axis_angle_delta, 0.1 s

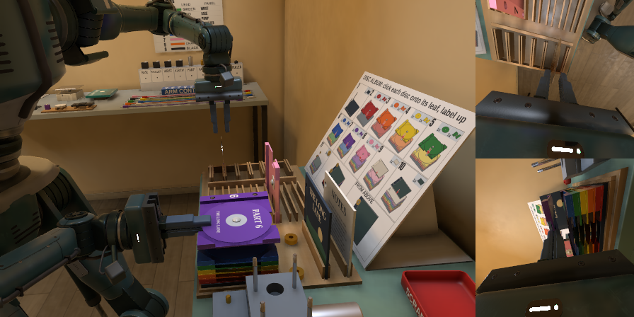R 389 26 93, 94 35 1, 1 2 -100, 0. L 308 353 154, 0 0 -100, -93 -35 0, 18. Base. Camera 603 -435 421, -28 88 -39, 96 29 -5

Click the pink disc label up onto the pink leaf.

right position: 0.0 0.0 -0.1; rotation: -0.99 0.15 0.02 0.5; gripper: 0.0
left position: 0.0 0.0 -0.4; rotation: 0.76 0.65 0.00 0.5; gripper: 1.5
base: 0.0 0.0 0.0
